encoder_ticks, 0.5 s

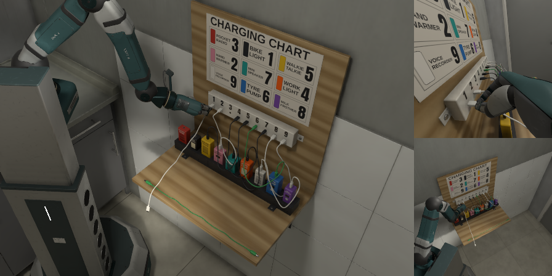R joints 87 40 127 -51 65, 124 -571 1064, 58 -58 -57, -69 -72 4, 0, tips 15 42 123, 17 52 124, 6 45 63. Torso joints 784. Base. Camera -1052 -639 1989, 74 5 -67, 6 -100 0
3040,2503,3489,1471,2790,0,15,42,123,17,52,124,6,45,63,784,0,0,2048

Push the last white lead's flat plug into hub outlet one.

3043,2500,3497,1463,2793,15,15,25,124,15,68,126,7,43,73,784,0,0,2049
